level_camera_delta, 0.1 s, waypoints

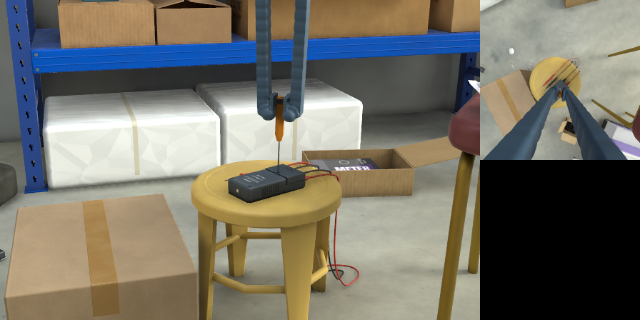R 74 274 1120, 0 100 0, 96 0 -28, 13. Camera 700, 0 32 95, 100 0 0

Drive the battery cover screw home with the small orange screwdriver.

R502504497500558500494
